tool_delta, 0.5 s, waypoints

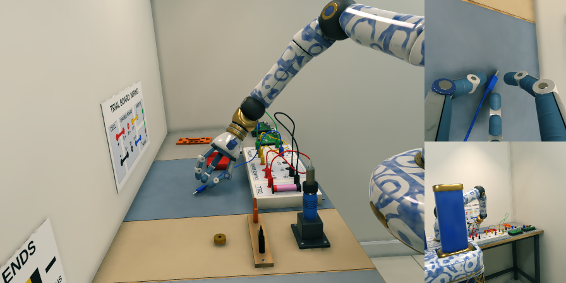R -51 393 864, -62 71 -35, -73 -35 58, 30, tips 0 -23 147, 20 12 147, -20 12 147. Base. Camera 1234, -3 31 95, 100 8 0

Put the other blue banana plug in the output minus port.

R498508509507504488487t500503499i498498500m502498500 B500500500
